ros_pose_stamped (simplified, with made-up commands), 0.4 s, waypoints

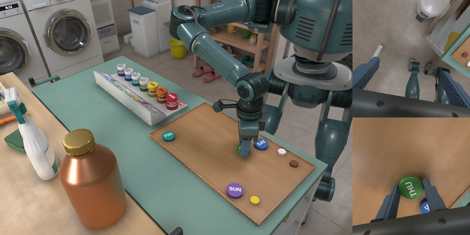R 455 -136 23, 0 1 -100, -94 -34 0, 42. L 446 242 234, 0 0 -100, 0 -100 0, 110. Base. Camera 1046 -31 596, -69 -38 -62, -45 89 -5
right_pose: {position: {x: 0.4551, y: -0.1365, z: 0.0225}, orientation: {x: -0.819, y: 0.574, z: 0.004, w: 0.004}}
right_gripper: {position: 0.0416}
left_pose: {position: {x: 0.4460, y: 0.2425, z: 0.2345}, orientation: {x: 1.000, y: 0.001, z: 0.000, w: 0.000}}
left_gripper: {position: 0.1100}
base: {forward: 0.0000, left: 0.0000, turn_left: 0.000}

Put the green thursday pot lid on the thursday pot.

right_pose: {position: {x: 0.4154, y: -0.2487, z: 0.0863}, orientation: {x: -0.749, y: 0.662, z: 0.001, w: -0.001}}
right_gripper: {position: 0.0391}
left_pose: {position: {x: 0.4459, y: 0.2424, z: 0.2347}, orientation: {x: 1.000, y: 0.001, z: 0.000, w: 0.000}}
base: {forward: -0.0001, left: 0.0000, turn_left: 0.000}
